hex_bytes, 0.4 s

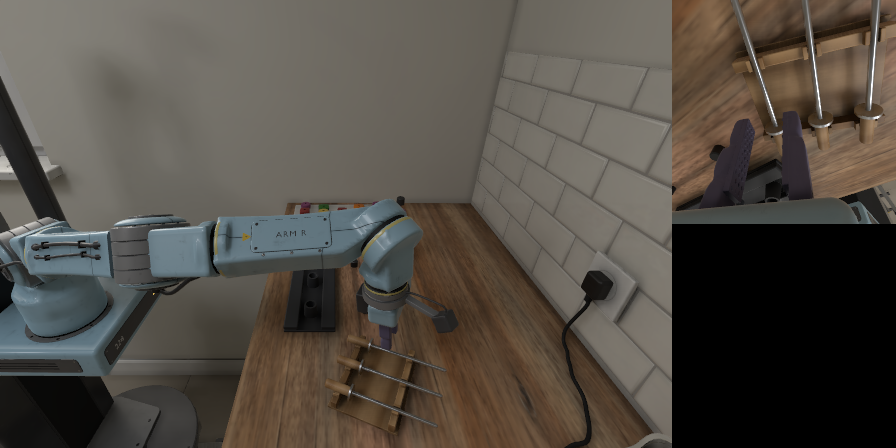R 85 430 372, 10 99 -4, -40 0 -91, 25. Camera 503, 0 50 87, 100 -1 0

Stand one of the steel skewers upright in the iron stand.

7F77919548058007E7A55
